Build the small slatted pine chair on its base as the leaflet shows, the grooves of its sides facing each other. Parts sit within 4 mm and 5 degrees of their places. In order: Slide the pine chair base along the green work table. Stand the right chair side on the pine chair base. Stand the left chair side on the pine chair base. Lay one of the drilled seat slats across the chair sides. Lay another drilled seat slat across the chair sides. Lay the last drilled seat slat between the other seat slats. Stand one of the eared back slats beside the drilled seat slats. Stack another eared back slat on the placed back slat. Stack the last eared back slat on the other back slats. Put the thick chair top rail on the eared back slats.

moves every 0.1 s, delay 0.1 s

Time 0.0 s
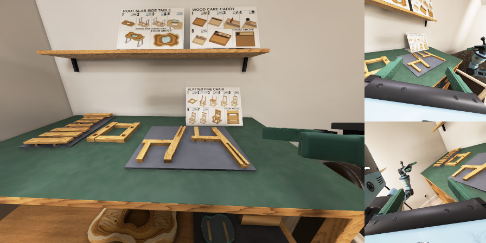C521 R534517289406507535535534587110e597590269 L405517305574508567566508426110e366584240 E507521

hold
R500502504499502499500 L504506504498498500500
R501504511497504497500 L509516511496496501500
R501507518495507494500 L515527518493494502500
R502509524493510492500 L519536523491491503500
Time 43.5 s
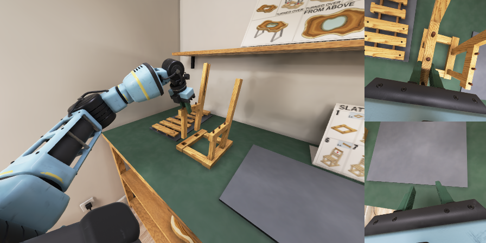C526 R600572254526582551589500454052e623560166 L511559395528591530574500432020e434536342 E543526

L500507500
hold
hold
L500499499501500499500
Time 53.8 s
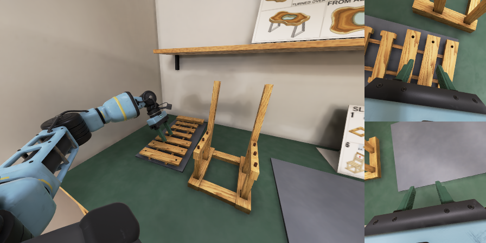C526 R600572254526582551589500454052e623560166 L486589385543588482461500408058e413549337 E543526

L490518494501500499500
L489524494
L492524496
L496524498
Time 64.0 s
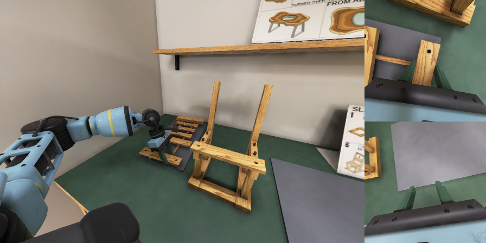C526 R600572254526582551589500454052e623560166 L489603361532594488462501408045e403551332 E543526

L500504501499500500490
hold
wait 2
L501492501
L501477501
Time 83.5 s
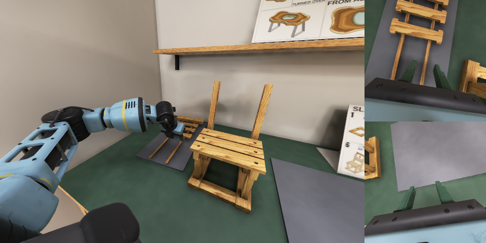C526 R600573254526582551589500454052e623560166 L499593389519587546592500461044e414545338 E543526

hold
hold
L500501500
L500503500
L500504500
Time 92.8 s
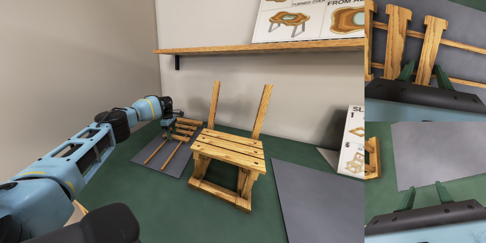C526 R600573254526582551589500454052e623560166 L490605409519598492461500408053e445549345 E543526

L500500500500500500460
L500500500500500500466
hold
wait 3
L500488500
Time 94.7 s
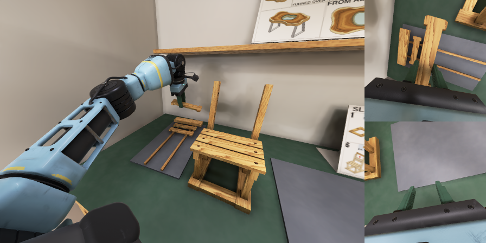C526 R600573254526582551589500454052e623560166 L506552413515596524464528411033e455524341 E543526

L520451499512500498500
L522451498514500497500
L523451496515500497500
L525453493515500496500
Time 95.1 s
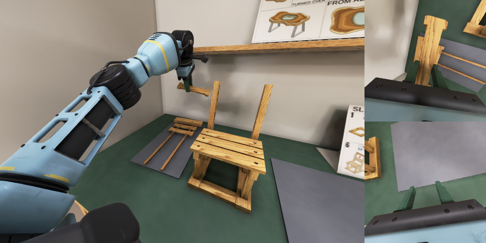C526 R600573254526582551589500454052e623560166 L515530413518589542466546418033e461514336 E543526

L527454490516501494500
L528459488516502493500e493485492
L527464486516502492500e491487495
L527471482515503492500e487497499
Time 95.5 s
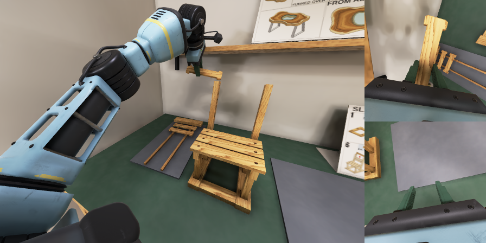C526 R600573254526582551589500454052e623560166 L527510409525575562469566432033e461507332 E543526

L526478479515504492500e486505505
L525485477515505491500e486512509
L525490474514506490500e486513509
L524495470513506491500e489517510
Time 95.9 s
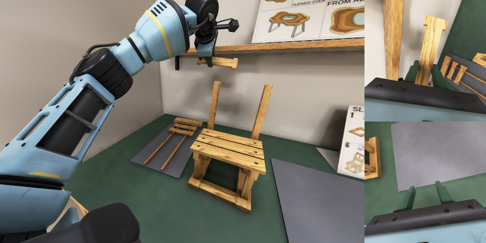C526 R600573254526582551589500454052e623560166 L539500399537555575475584451033e456508333 E543526

L523499467513507491500e490517510
L522504464513508490500
L520508463512509491500
L518513465510509492500
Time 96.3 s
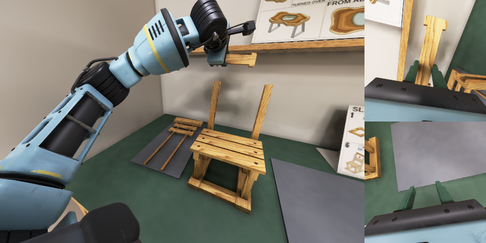C526 R600573254526582551589500454052e623560166 L549499385552532579485595471033e451515337 E543526

L515518470508507493500
L508521481504504496500
L502521492
L499513498
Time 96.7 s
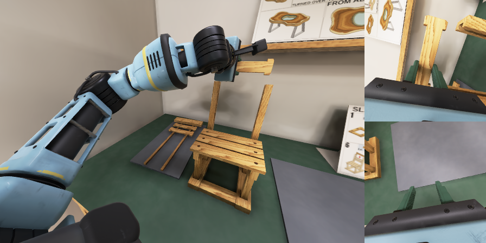C526 R600573254526582551589500454052e623560166 L555506372562517576492598484033e448521340 E543526

hold
hold
hold
L501501500
L502503501501501501500
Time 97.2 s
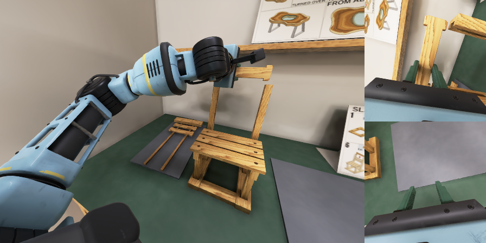C526 R600573254526582551589500454052e623560166 L554509371563518576492598484033e447523340 E543526

L502505501
L500505500
L500505499
L500505500
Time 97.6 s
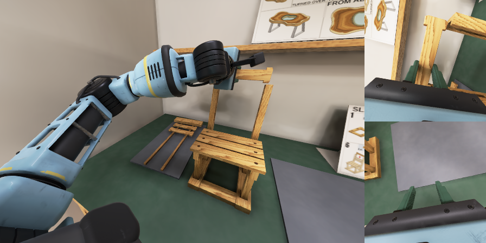C526 R600573254526582551589500454052e623560166 L555511371563517576491598485033e447524341 E543526

L499505500
L499504499
L500504499
L500505499
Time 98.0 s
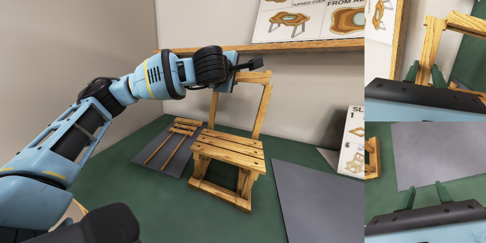C526 R600573254526582551589500454052e623560166 L555513371563517576491598485033e447525341 E543526

L500505499
L500505499
hold
L500501500
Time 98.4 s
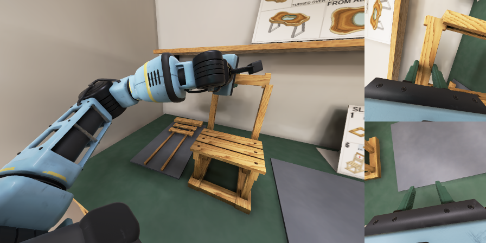C526 R600573254526582551589500454052e623560166 L555515371563517576491598485033e446526341 E543526

hold
hold
L499510498
L498520497e496505501
L498525497
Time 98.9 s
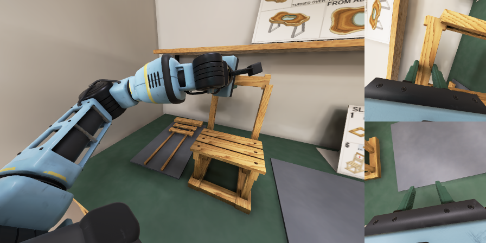C526 R600573254526582551589500454052e623560166 L555517370563517576491598485033e446527342 E543526

L498525496
L498526496
L498526496
L498526497
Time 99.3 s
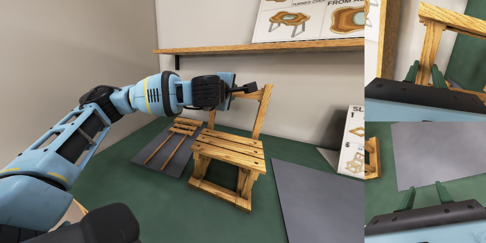C526 R600572254526582551589500454052e623560166 L554528369563517576491598485033e444530343 E543526

L498525497
L498525496
L499526496e499507501
L499525496e499506501
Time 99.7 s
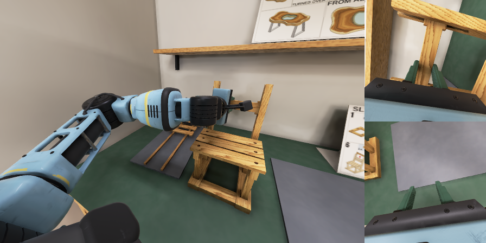C526 R600572254526582551589500454052e623560166 L553539367563517576491598485033e443536344 E543526

L498523497e500509501
L499518498e501509501
L499512499
L499508499
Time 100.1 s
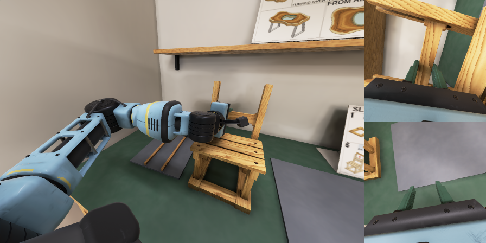C526 R600573254526582551589500454052e623560166 L552549365563517576491598484033e443539344 E543526

L500506500e499499500
L500504500e502496499
hold
hold
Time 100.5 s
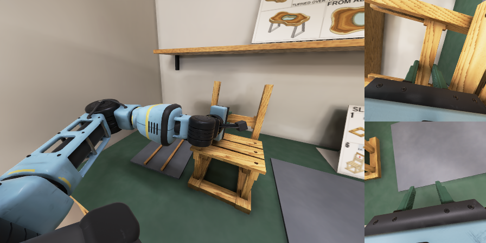C526 R600573254526582551589500454052e623560166 L552551365563517576492598485033e442539344 E543526

hold
L500500500500500500500
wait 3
L500500500500500500510
L500500500500500500507
hold
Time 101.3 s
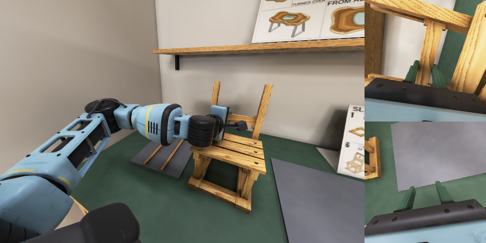C526 R600572254526582551589500454052e623560166 L552551365563517576492599485037e442539344 E543526

hold
L497500497
L490499488
L482497482498498499500
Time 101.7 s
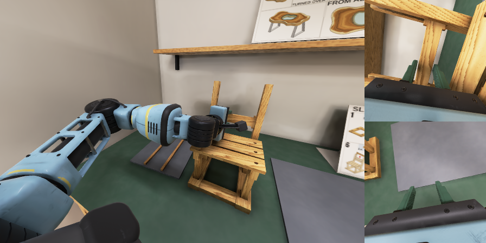C526 R600572254526582551589500454052e623560166 L551551364563517576492599485040e442539344 E543526

L477495481494495497500
L476495486490492494500
L478497492488490493500
L480498495488489492497e498494499
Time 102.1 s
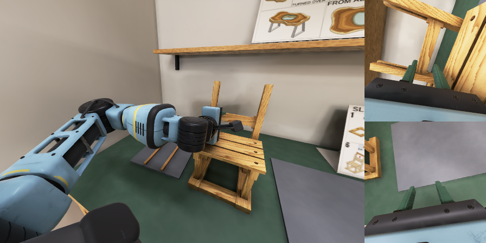C526 R600572254526582551589500454052e623560166 L542549357559520578498597476040e438539344 E543526

L480498496488489492500
L480498497487489492500
L480498497487489492500
L481499497488489492500
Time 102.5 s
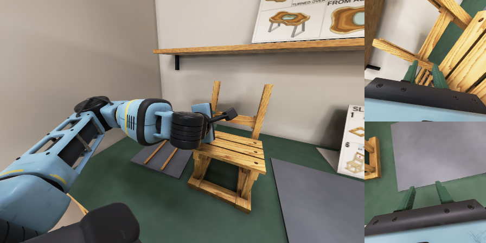C526 R600572254526582551589500454052e623560166 L533548355549529582515590459037e437537343 E543526

L482500498488489492500
L482501500488489492500
L481502503488489492500
L482505506488489492500
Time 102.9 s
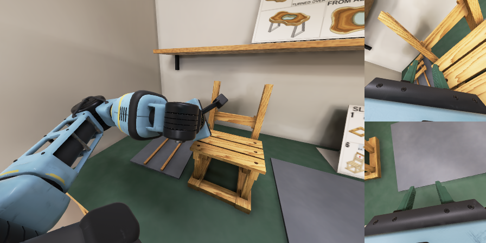C526 R600572254526582551589500454052e623560166 L525548354539539583533578448037e435537343 E543526

L483507510487489492500
L485511517487490492500
L487516526488490492500
L488521534489490492500
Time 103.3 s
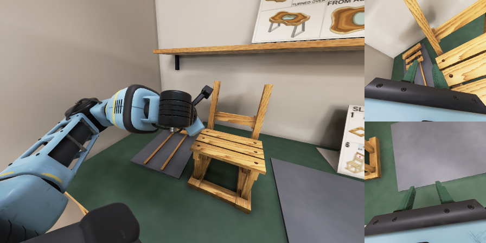C526 R600572254526582551589500454052e623560166 L517551359531551580551562441037e429540342 E543526

L491524541489490493500e485508498
L492526545489491493500
L493527546490491493500
L493528546490491493500
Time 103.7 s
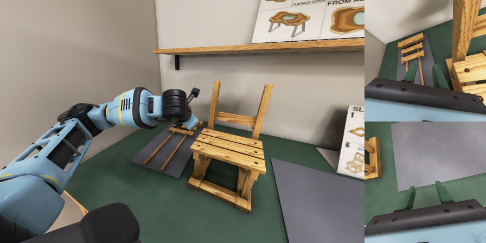C526 R600572254526582551589500454052e623560166 L513562376526561575566545440037e423544341 E543526

L493527546490491493500
L494526546491492493500
L494527546490492493500
L494527546490491493500
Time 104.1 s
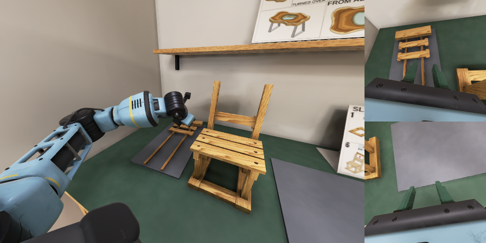C526 R600572254526582551589500454052e623560166 L510574397522570568578529445037e423548341 E543526

L494527545490491493500e515503504
L495527545490492493500e519504504
L495525545491492493500
L495524540492492494500
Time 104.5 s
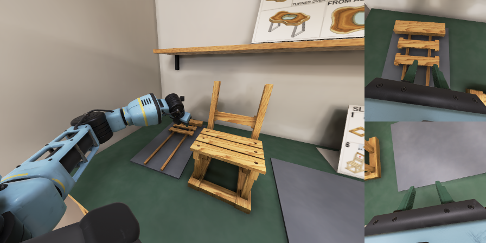C526 R600572254526582551589500454052e623560166 L507586417521578559587512453037e430551343 E543526

L496519532493494496500
L499511522496496497500
L501505510
L501501502
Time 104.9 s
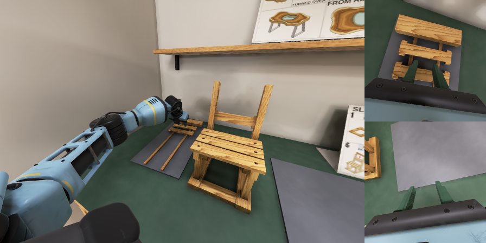C526 R600573254526582551589500454052e623560166 L505595431522582552592501461037e442554344 E543526

hold
L500500500500500500500
hold
hold
L501508500
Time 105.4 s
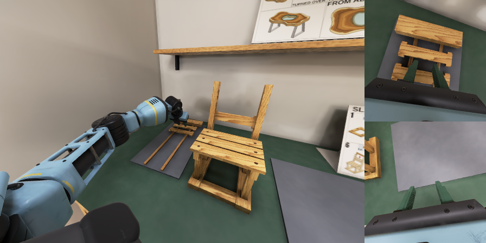C526 R600573254526582551589500454052e623560166 L505595432522582553592500461037e442554345 E543526

L502516500500501499500
L502519500
L501516500
L500510500
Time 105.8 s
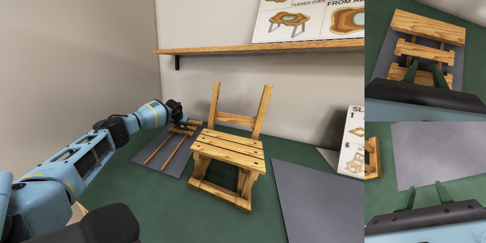C526 R600573254526582551589500454052e623560166 L506600431523582552592500461037e443556344 E543526

L499503498
L495500489
L491500478
L488501472
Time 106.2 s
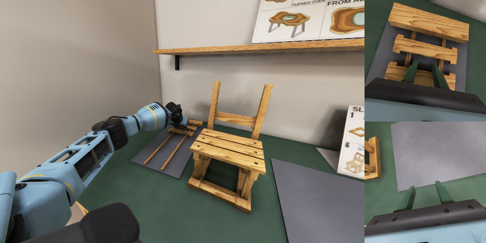C526 R600573254526582551589500454052e622560166 L505603429523582553592500461037e440557344 E543526

L487501470
L487501469
L487501469
L487500469
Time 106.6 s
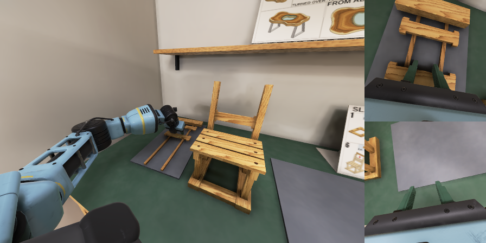C526 R600573254526582551589500454052e623560166 L500603417523582553592500461037e425557341 E543526

L487500469
L489501472
L490501477
L494500487
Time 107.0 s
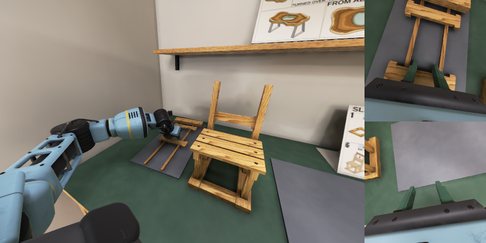C526 R600573254526582551589500454052e623560166 L494603403523582553592500461037e414556337 E543526

hold
hold
hold
L501488500500501500500
